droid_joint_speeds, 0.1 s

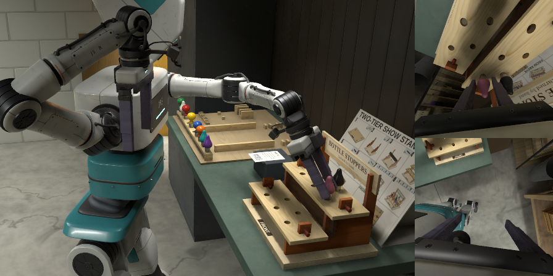R joints 28 121 28 121 150 -115 46, 179 -320 372, 0 0 -100, 0 -100 0, 128. L joints 94 -9 -82 51 67 -74 -140, 646 -118 172, 50 -17 -85, 37 93 3, 46. Torso joints 386. Base. Camera 504 -1326 786, -15 92 -37, 99 17 2

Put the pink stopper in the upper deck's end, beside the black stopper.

[0.00, 0.00, 0.00, 0.00, 0.00, 0.00, 0.00, 0.00, 0.00, 0.00, 0.00, 0.00, 0.00, 0.00, 0.00, 0.61, 0.000, 0.000, 0.000, 0.00]
